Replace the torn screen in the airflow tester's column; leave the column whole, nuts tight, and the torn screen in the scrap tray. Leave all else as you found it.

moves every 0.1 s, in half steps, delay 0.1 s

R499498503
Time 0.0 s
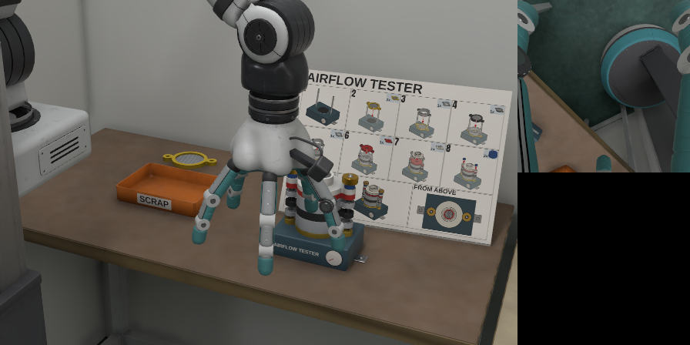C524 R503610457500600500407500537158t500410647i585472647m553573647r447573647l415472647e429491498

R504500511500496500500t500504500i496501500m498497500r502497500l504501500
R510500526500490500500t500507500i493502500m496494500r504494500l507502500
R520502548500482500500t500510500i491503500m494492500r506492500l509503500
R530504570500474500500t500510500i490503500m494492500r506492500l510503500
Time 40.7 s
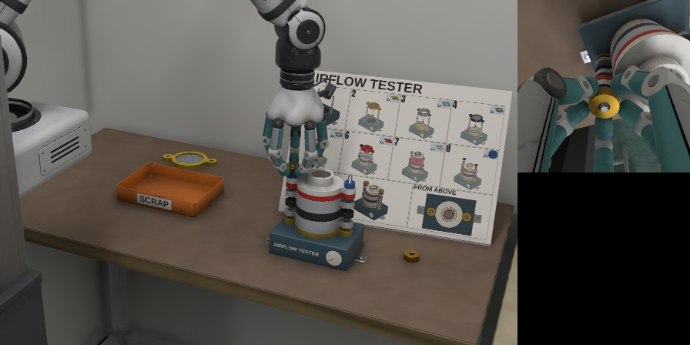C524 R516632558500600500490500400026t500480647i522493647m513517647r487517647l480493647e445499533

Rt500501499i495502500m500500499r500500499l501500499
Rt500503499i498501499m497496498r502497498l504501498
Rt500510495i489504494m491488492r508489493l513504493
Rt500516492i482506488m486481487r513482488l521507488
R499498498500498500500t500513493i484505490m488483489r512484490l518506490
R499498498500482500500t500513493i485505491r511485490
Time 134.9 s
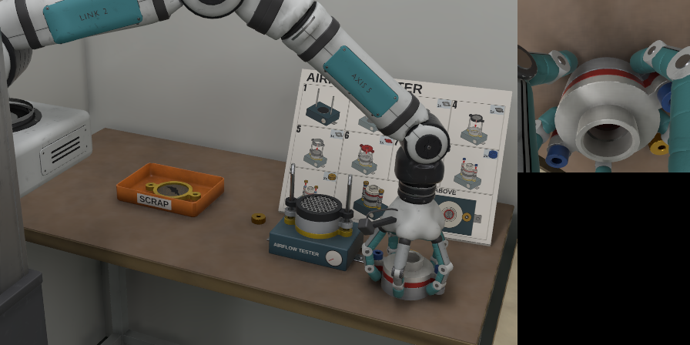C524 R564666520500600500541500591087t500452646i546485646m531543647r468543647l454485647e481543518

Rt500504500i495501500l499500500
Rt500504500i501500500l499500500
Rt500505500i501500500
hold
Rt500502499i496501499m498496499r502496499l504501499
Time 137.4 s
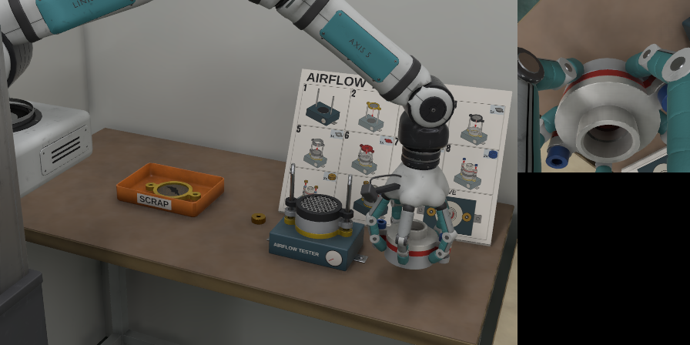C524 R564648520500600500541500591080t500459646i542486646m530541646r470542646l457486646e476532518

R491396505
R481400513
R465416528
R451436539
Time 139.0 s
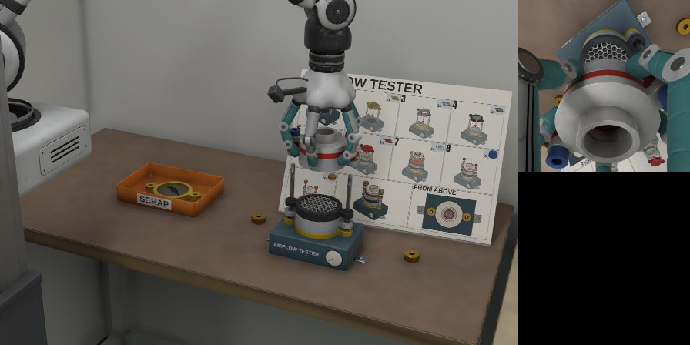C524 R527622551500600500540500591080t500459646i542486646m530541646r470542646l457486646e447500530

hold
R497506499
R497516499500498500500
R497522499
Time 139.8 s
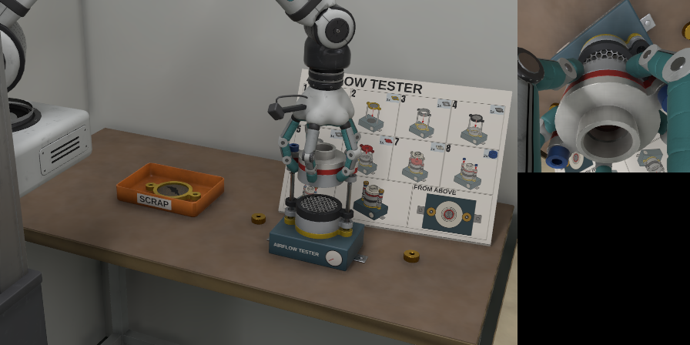C524 R527630551500600500540500592080t500459646i542486646m530541646r470542646l457486646e451502531

R497522499
R497524499
R499524498
R497528499
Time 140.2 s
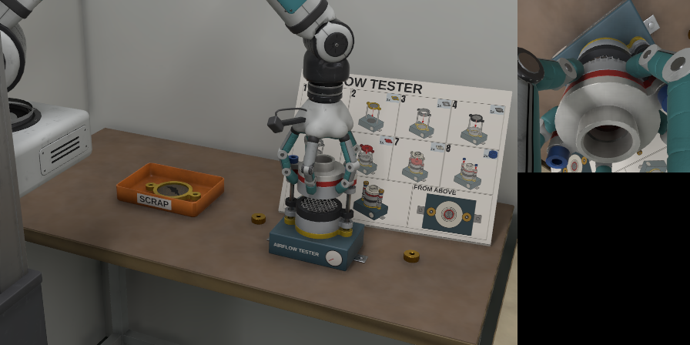C524 R527636551500600500540500592080t500459646i542486646m530541646r470542646l457486646e453505531

R497530499
R497522499
R497514499l519509494
hold
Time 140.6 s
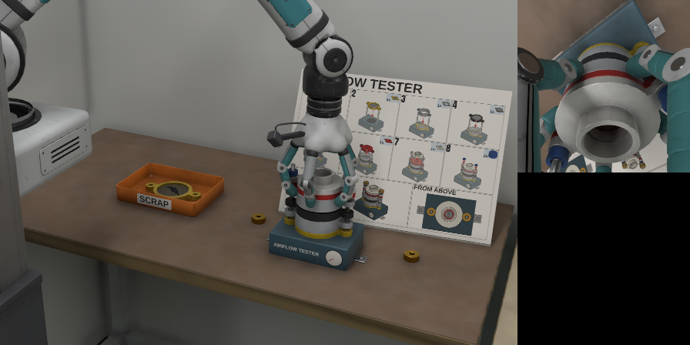C524 R527642551500600500540500592080t500459646i542486646m530541646r470542646l457486646e456508532

R497500499
hold
R497500499t500510497i485506496m491486497r510485497l515507496
Rt500504499i495502499m497495499r503495499l505502499
R497498499t500499500i501500500m500501500r499500500l499500500
hold
Rt500499500i501500500m501500500r500501500
Rt500499500m501500500l499500500
Rt500497500i503499500m502502500r499502500l498499500
Rt500491500i508498500m504505500r496505500l493498500
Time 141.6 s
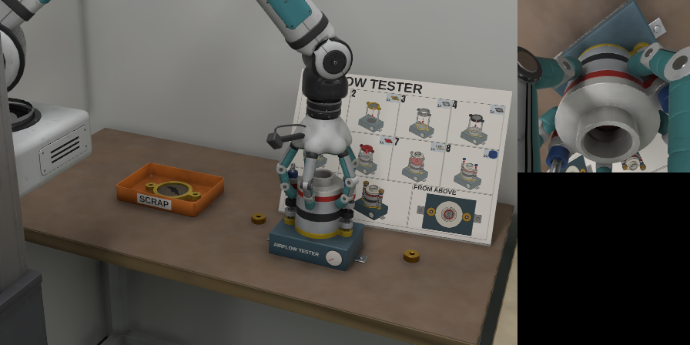C524 R527642551500600500540500592085t500457646i544486646m531544646r468544646l455485646e457508532

Rt500487500i511497500m506508500r493508500l490497500
Rt500486500i512496500m507509500r493509500l489496500
Rt500489500i509497500l491497500
Rr498503500
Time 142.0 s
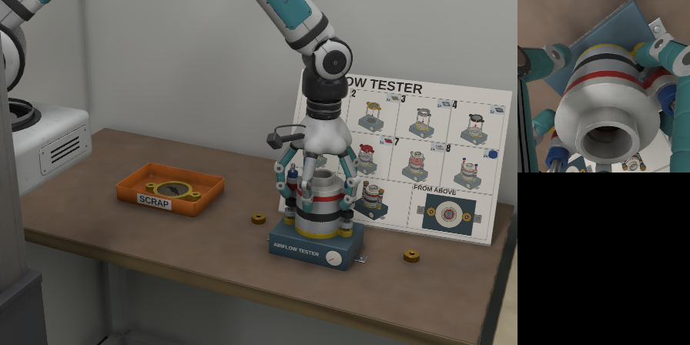C524 R527642551500600500540500592108t500443646i555482646m537552646r462552646l445482646e457508532

R500494500m500500501
R500482500m499499500r501499500
R497464499m498498500r502498500
R497436499m498497499r502497500
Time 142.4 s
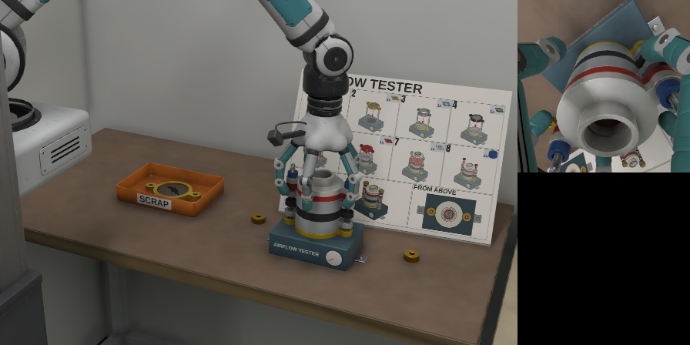C524 R528640551500600500540500592113t500438646i558481646m538553647r461553646l441481646e456507532

R496416499t500502500i498501500m499499500r501499500l502501500
R491412505500494500500t500506500i495502500m498497500r502497500l505502500
R481424513501484502500t500509500i491503500m496495500r504494500l509503500
R467452531501468502500t500511500i489503500m494492500r506492500l511503500
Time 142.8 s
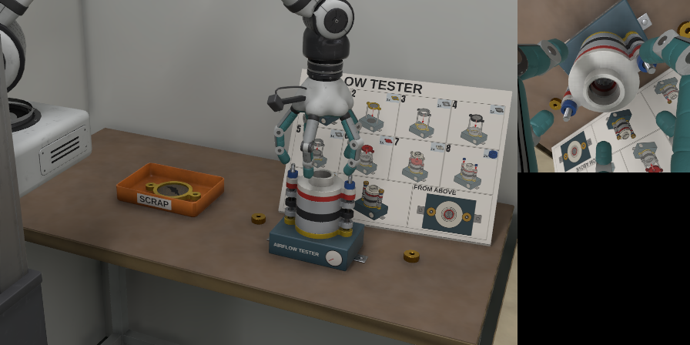C524 R526623552500600500537500593106t500442646i556482646m536550646r463551646l444482646e448501530

R452482549500450500500t500511500i489503500m493491500r507491500l511503500
R439508565500436500500t500511500i489503500m493490500r507490500l511504500
R430522570500428500500t500511500i489504500m493490500r507490500l511504500
R430536570500428500500t500511500i489504500m493490500r507490500l511504500
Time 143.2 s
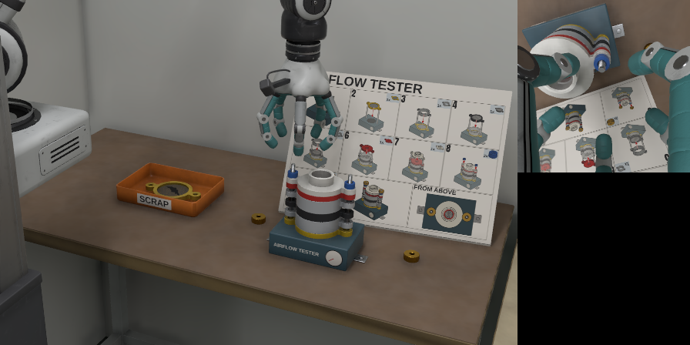C524 R516621563500600500498500600080t500455646i543486646m529540646r471540646l456486646e441496533

R435544566500432500500t500511500i489504500m493490500r507491500l511503500
R445564554501444502500t500511500i489504500m493491500r507491500l511503500
R458582541501458502500t500504500i494502500m493491500r507490500l509503500
R475594524502474499500t500504500i495501500m496495500r506491500l505502500
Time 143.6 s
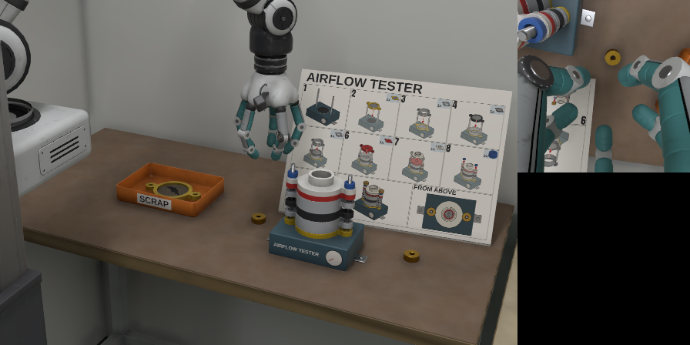C524 R503633576500600499454500589053t500469646i531490647m521529646r479530647l469490647e440498540

R489598510502488499500t500503500i496501500m497496500r503496500l503501500
R496598501t500501500i499500499m500499499
R499588498t500504498i493502497m496494497r504495497l508502497
R499566496t500500501i499500500m500499500r501499500l501500500
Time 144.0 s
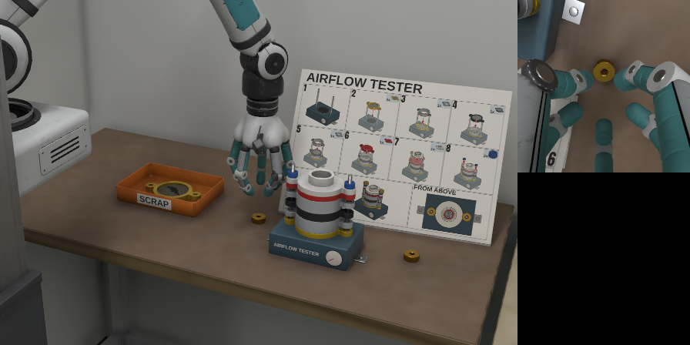C524 R501654579500600500446500584043t500471646i527491646m517524646r483524647l473491647e449507548

R499540496t500501500i499500500m500499500r501498499l502501499
R497518499t500505498i493502497m496494497r505493497l507503497
Rt500500501i501500501m501501501r499500501l498500501
Rt500501500i500501500m500500501r500499500l500500501
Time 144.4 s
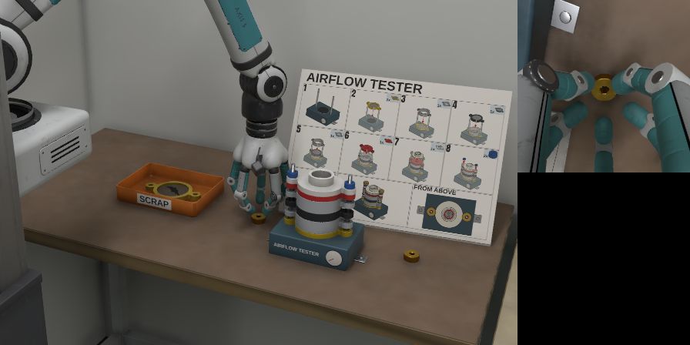C524 R501662579500600500446500584033t500475645i522493644m515520644r486519644l479493644e454513551

Rt500497501i505499502r497504502l495498502
R499500498t500499500i503499501m500501501
R497506499
R498514501
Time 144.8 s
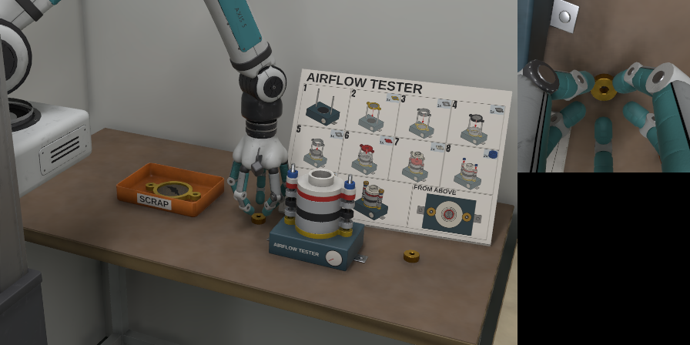C524 R501662579500600500447500585038t500473646i526492646m516522646r484521646l475492646e454513551

R498518501
R498520501
R497518499
R497514499t500501500i499500500m499499500r501499500l501500500
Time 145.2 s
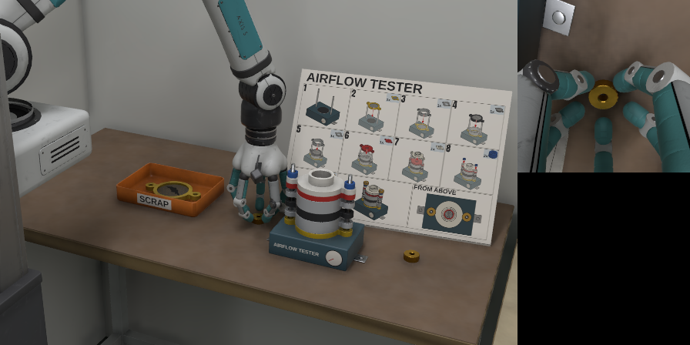C524 R501667579500600500447500584039t500473646i526492646m516522646r484522646l474492646e456516552

R499508498t500504500i496501500m498496500r503497500l504501500
hold
R499500498t500504500i496501500m497496500r503497500l504501500
Rt500504500i496501500m497496500r502496500l504502500
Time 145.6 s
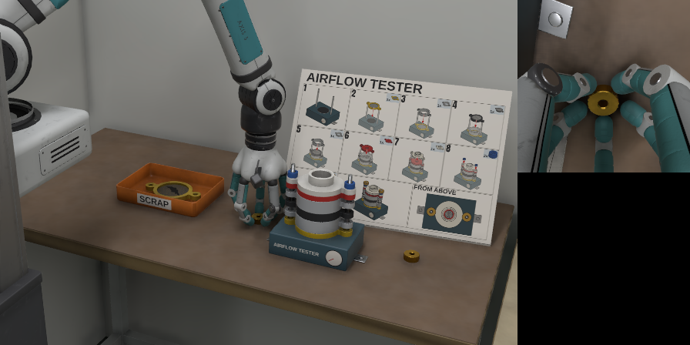C524 R501668579500600500447500585032t500476646i523492646m514519646r486520646l477492646e457517553

Rt500504500i496501500m497496500r502496500l504502500
Rt500504500i496501500m497496500r502496500l504502500
Rt500499500i496502500m497496500r503496500l505501500
Rt500501499i499501499m499498499r501499499l502500499
Rt500506497i492503496m495493495r505494496l508502495
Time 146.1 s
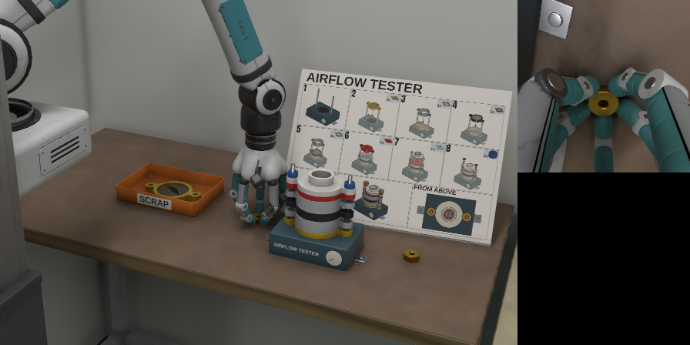C524 R501668579500600500447500585025t500479647i520493647m512516647r488516647l480494647e457517553

Rt500511495i486505492m491488491r508489492l514505491
Rt500513493i482506489m489485489r510486490l518506489
Rt500512494i483506490
R497490499
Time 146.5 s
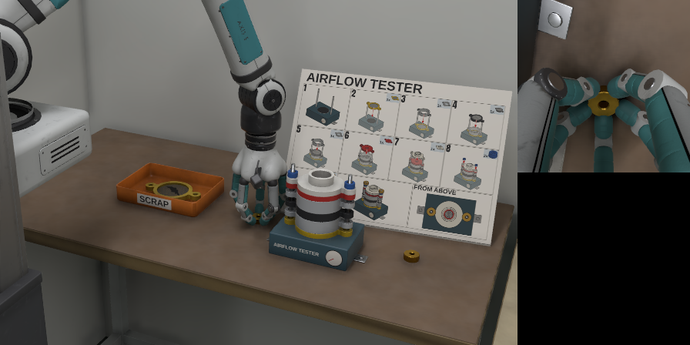C524 R501669579500600500447500585022t500480646i519494646m511515646r489515646l482494646e457518553

R497478499i484505491l517505491
R499468498m491485491
R499468498
R497476499
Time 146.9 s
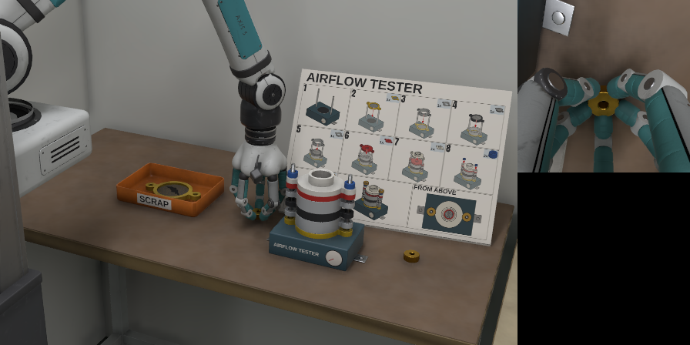C524 R501665579500600500447500585022t500481646i518494646m510515646r489515646l482495646e456515552

R498488501
hold
R499498498
hold
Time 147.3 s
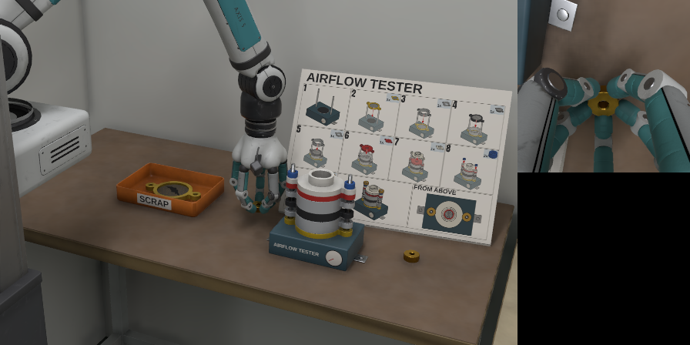C524 R501662579500600500447500585022t500481646i518493646m511515646r489515646l482495646e454513551

hold
R499482498
R500462500
R500436500
R497414499i484506491l517504491
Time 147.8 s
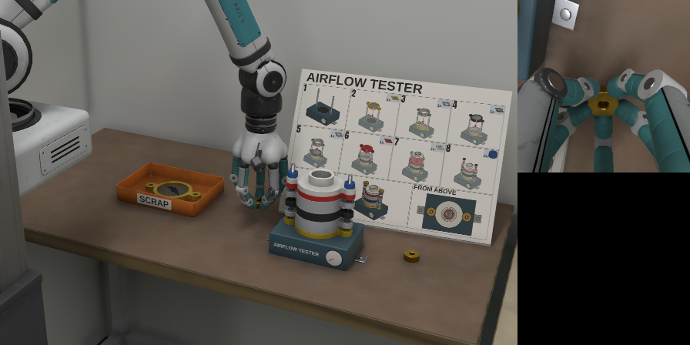C524 R501658579500600500447500585022t500481646i518493646m511515646r489515646l482495646e452511550

R497400499500498500500
R501396496500496500500
R508396486500482500500
R516404475500464500500
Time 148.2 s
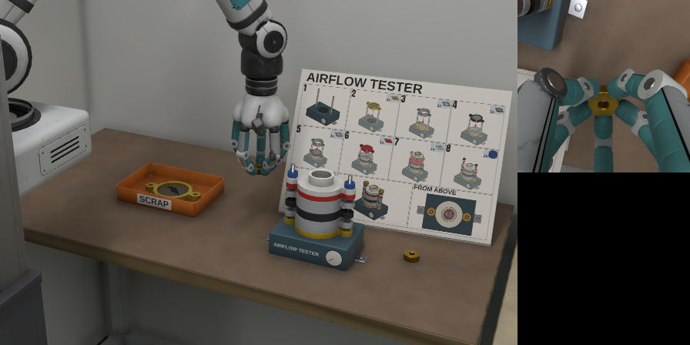C524 R501639579500600500445500584022t500481646i518494646m511515646r489515646l482494646e442500544

R528428460500440500500
R536454448498422501500
R540476441498414501500
R540492441500412500500
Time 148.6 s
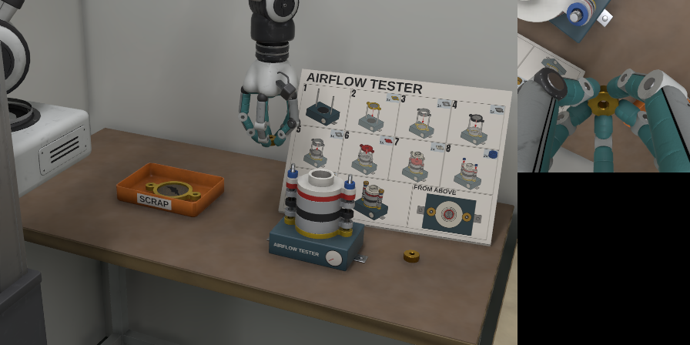C524 R506623571500600500417500555022t500481646i518494646m511515646r489515646l482494646e437495536

R535500445500418500500
R530502455500430500500
R521510469500452500500
R510520481500474500500
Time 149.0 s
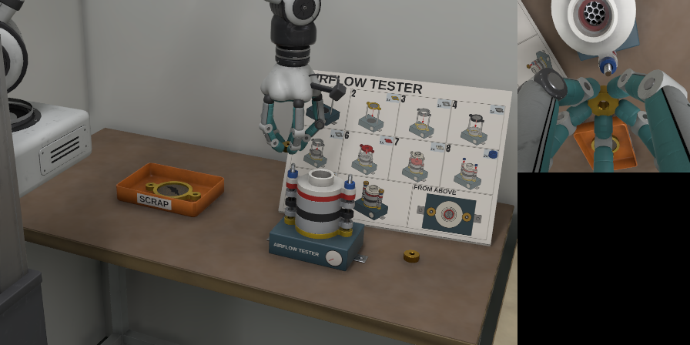C524 R514622560500600500400500500022t500481646i518494646m511515646r489515646l482494646e440496532

R504516492499488498500
R499506498m492485491r509487492l518504490
hold
hold
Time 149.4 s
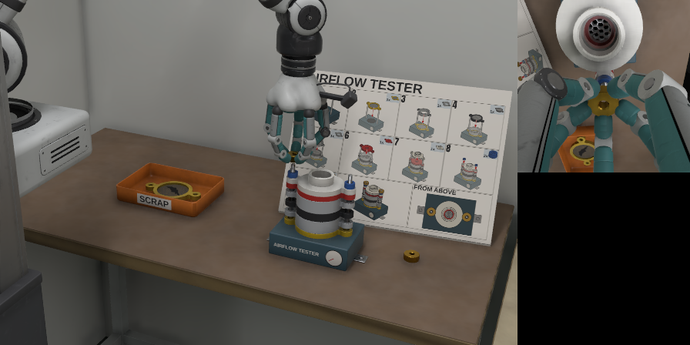C524 R516626558500600500401500487022t500481646i518494646m511515646r489515646l482494646e442497532

R497504499
R497510499i485505491r508488492l517504491
R497514499t500511494m493486491l516504491
R499514498t500511495i486505492m493486492r508489493
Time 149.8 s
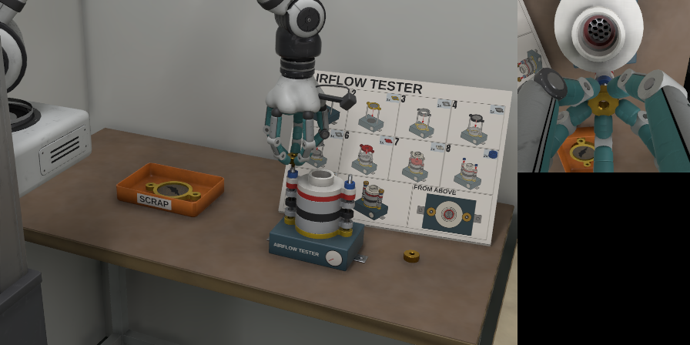C524 R516627558500600500401500487022t500480646i518493646m511515646r489514646l482494646e443497532

R497514499m493487492l515504492
R497512499500508500500t500510495r507489493
R497506499500544500500
R499500498500584500500
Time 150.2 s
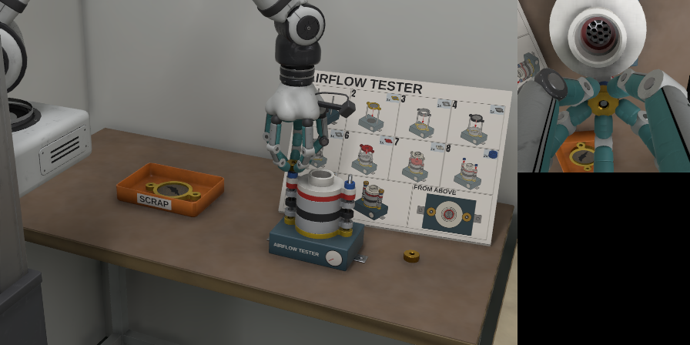C524 R515630558500600500401500489022t500480646i518493646m511515646r489515646l482494646e445499533

R499500498500604500500
R499500498500608500500
R499500498500610500500
R499500498500610500500
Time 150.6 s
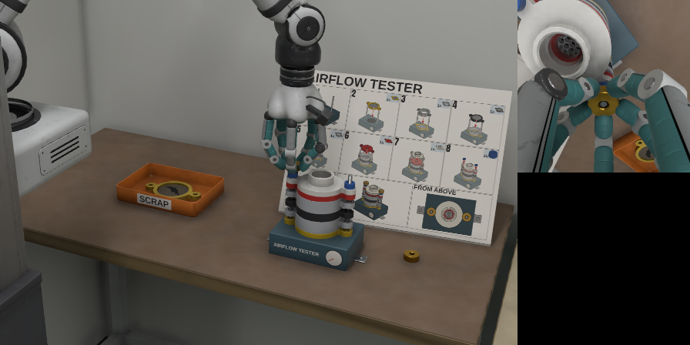C524 R516630558500600500416500555022t500481646i518493646m511515646r489515646l482494646e445499533

R497500499500608500500
R497500499500608500500
R497500499500608500500
R497500499500608500500
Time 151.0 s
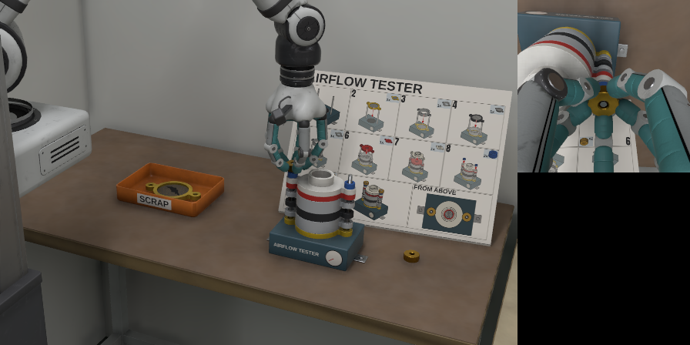C524 R516630558500600500481500598022t500481646i518493646m511515646r489515646l482494646e445499533

R497500499500608500500
R497500499500608500500
R497500499500610500500
R497500499502610499500
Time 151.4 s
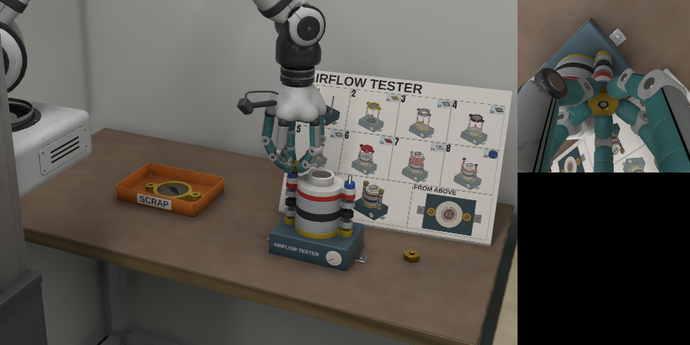C524 R516630558500600500557500582022t500481646i518493646m511515646r489515646l482494646e445499533

R497500499502608499500
R497500499500608500500
R497500499500608500500i487506493m493488493r506489494l515502492
R497500499500608500500
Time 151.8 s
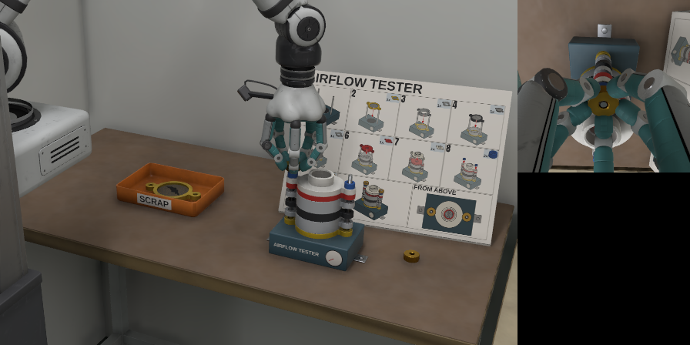C524 R516630558500600500599500516022t500481646i518493646m511515646r489515646l482494646e445499533

R497500499500608500500
R498500501500608500500
R498500501502608499500
R498500501502608499500
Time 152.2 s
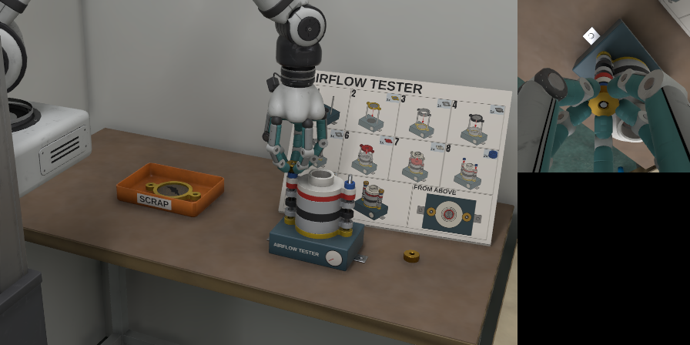C524 R516630558500600500581500441022t500481646i518494646m511515646r489515646l482494646e445499533

R498500501500610500500
R498500501500610500500
R498500501499608498500
R498500501499608498500
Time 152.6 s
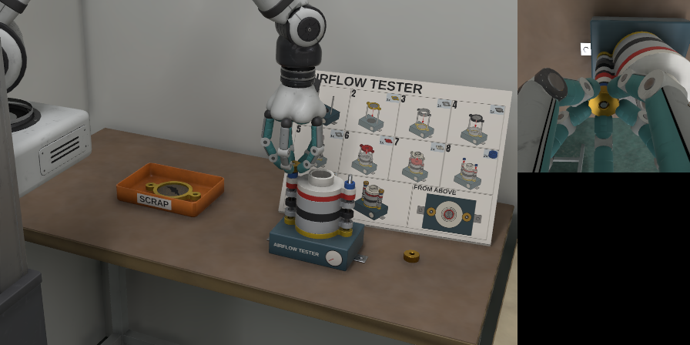C524 R516630558500600500514500401022t500481646i519494646m511515646r489515646l482494646e445499533

R498500501500608500500t500509495i488505493m494488493l513503493
R498500501500608500500t500504498i494502497m497495497r503495497l506502497
R500500500500608500500t500499500i499500500m499500500r499500500l500500501
R500500500500554500500i501500500m500501500l499500500
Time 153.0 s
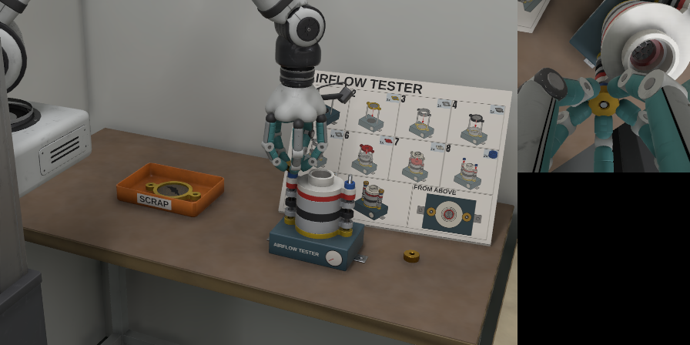C524 R515630558500600500439500421022t500480646i519493646m511515646r489515646l482494646e445499533

R499500498500468500500t500499500r499500500l499499500
R497500499500410500500t500499500i501500500m501500500r499500500
R498498501502392499500t500498500i502499500m502501500r499502500l498499500
R500498500502390499500t500498499r499503499
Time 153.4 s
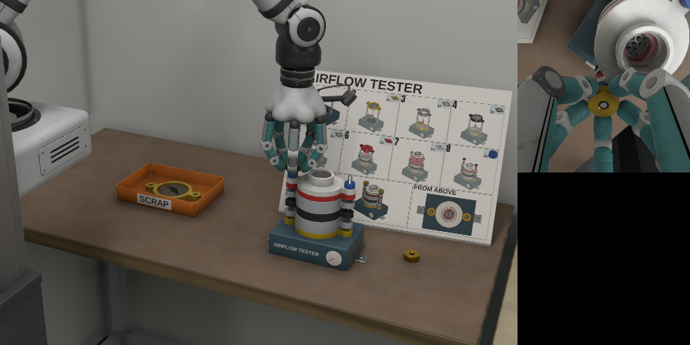C524 R515631558500600500444499417026t500478646i521493646m512517647r487516646l480493646e445499533

R499498498500392500500i502499499m502501499
R499498498500392500500t500499500i500500499r500501500
R498498501500392500500i501500500m501502500r499501501l499500500
R499498498500392500500r499501501l499500500
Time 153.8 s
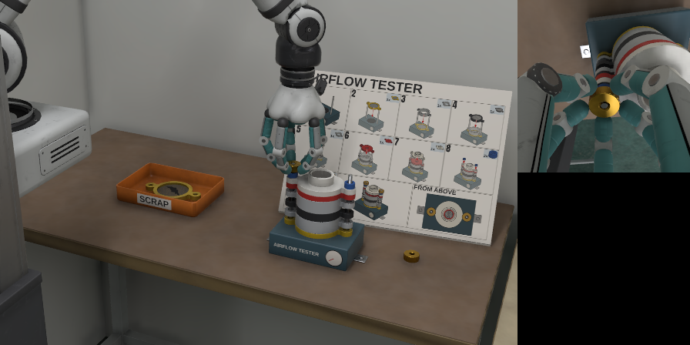C524 R516631558500600500520500402030t500476645i522493646m514518646r486518646l478493647e445499533

R499498498500392500500t500499501i501500501
R499498498502392499500l499500500
R497498499502392499500r500501500
R497498499500392500500
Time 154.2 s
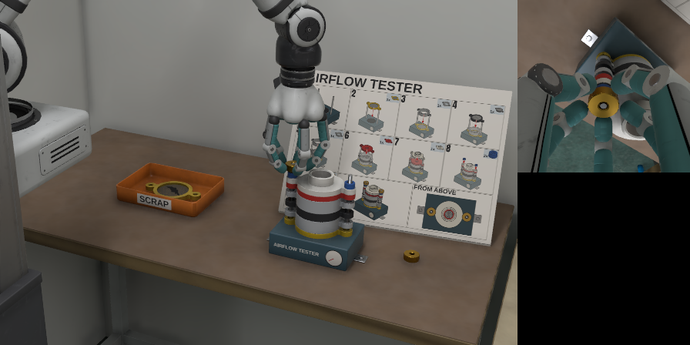C524 R516631558500600500584500446033t500475647i523492646m514520646r486519646l477493647e445499533

R497498499500392500500
R497498499500392500500
R499498498500392500500
R499498498500392500500
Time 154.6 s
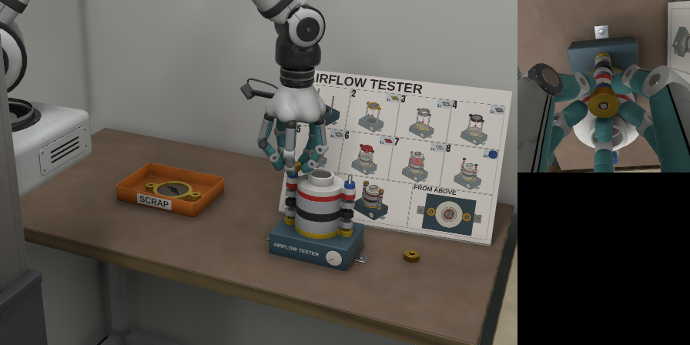C524 R516631558500600500597500522033t500475647i523492647m514520646r486520646l477493647e445499533

R497498499500392500500
R497498499500392500500
R498498501500392500500
R500500500500392500500
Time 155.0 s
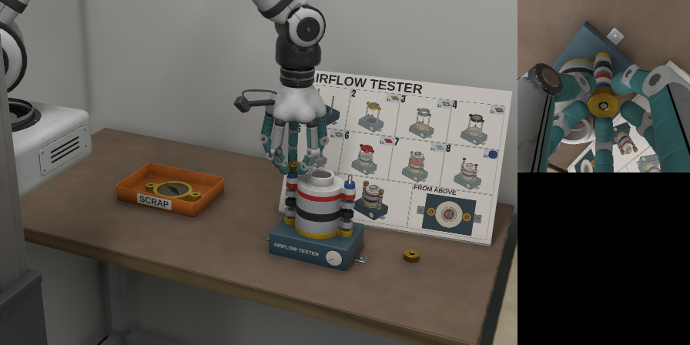C524 R515630558500600500552500585033t500475647i523492647m514520646r486520646l477493647e445499533

R499500498500390500500
R497498499500390500500
R497496499500392500500
R497498499502392499500
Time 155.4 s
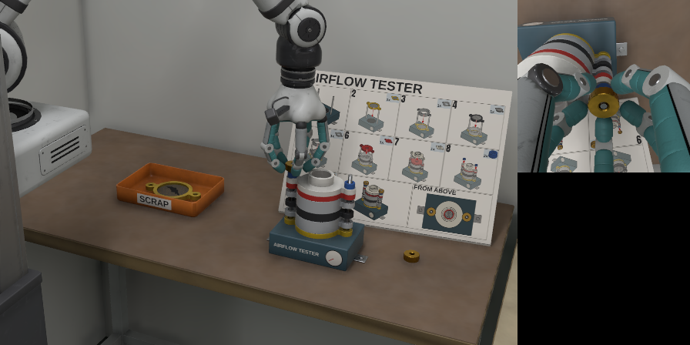C524 R516631558500600500475500597033t500475647i523492647m514520646r486520646l477493647e445499533

R499498498502392499500
R499498498500392500500
R497498499499392498500t500503500i497501500m499498500r501498500l503501500
R498498501500392500500t500505500i495501500m497496500r503496500l505502500
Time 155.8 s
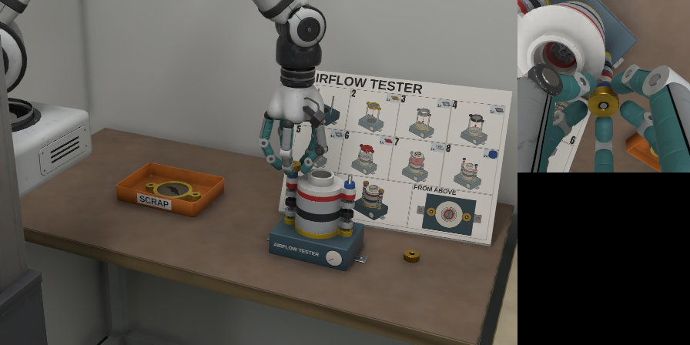C524 R516630558500600500413500550033t500475647i523492647m514520646r486520646l477493647e445499533

R497498499500406500500t500505500i495502500
R499500498500446500500t500505500i495502500m497496500r503496500l505502500
R497498499502482499500t500501500i499500500m497496500r503496500l501500500
Rt500503498i495501498m498497498r502497498l505502498
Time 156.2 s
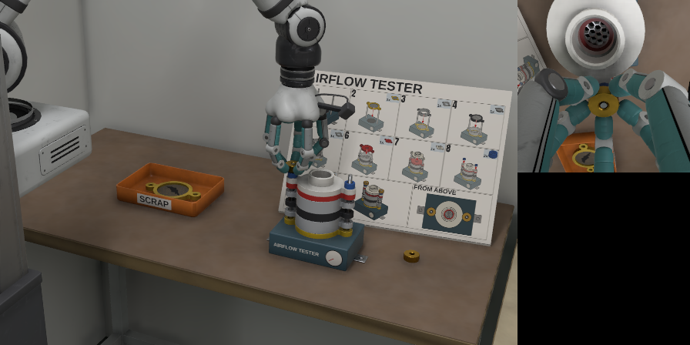C524 R516631558500600500401500489025t500480647i520494647m512517647r488517647l481494647e445499533

R497500499500500500500t500507496i489502494m495492495r506492495l510504494
Rt500512494i484504491m492488492r509488492l515506491
Ri484504491m492488492r509488492l516506491
R497498499500514500500
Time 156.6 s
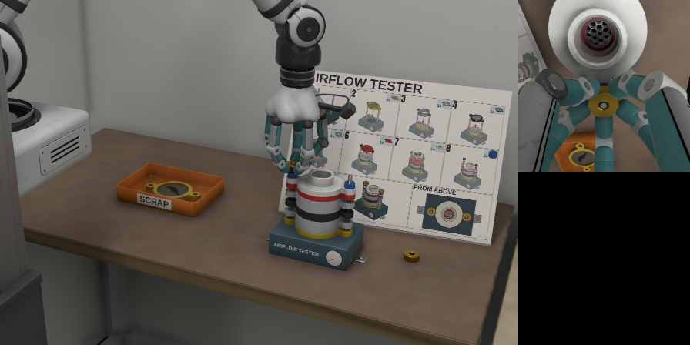C524 R516631558500600500401500487023t500481646i519494647m511516646r489516646l482494647e445499533

R497498499500554500500r508488492
R497498499500590500500
R497498499500604500500l515505492
R497498499500608500500
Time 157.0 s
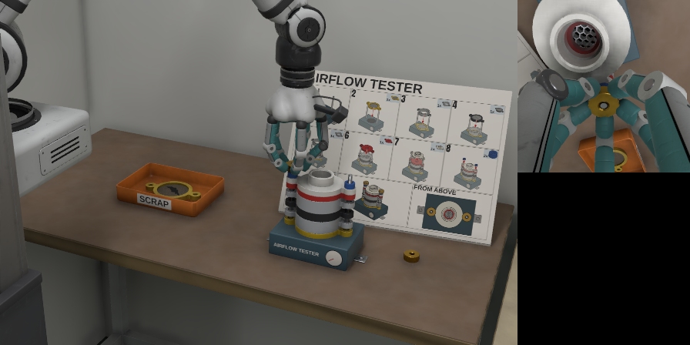C524 R516631558500600500403500523022t500481647i519494646m512515646r490516646l482494646e445499533

R497498499500608500500
R497498499500608500500
R497498499500608500500
R497498499500608500500
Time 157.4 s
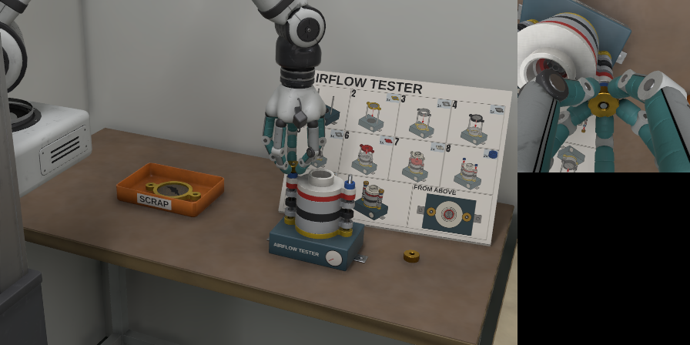C524 R516631558500600500448500585022t500481647i519494646m511515646r490516646l482494646e445499533

R497498499500608500500
R497498499500610500500m491489493r506487493
R497498499500610500500
R497498499500608500500
